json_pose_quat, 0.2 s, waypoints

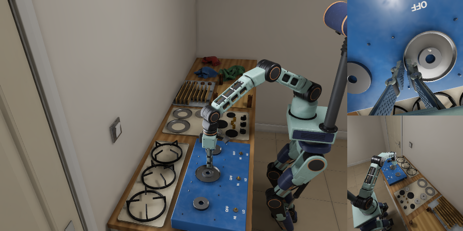R 492 441 942, -1 2 -100, 0 100 2, 8. Base. Camera 341 1534 1886, 24 -82 -51, -97 -25 -5
{"arm": {"position": [0.492, 0.441, 0.942], "rotation": [0.004, -0.001, -1.000, -0.012], "gripper": 0.008}, "base": [0.000, 0.000, 0.000]}

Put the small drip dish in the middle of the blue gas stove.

{"arm": {"position": [0.493, 0.441, 0.942], "gripper": 0.017}}
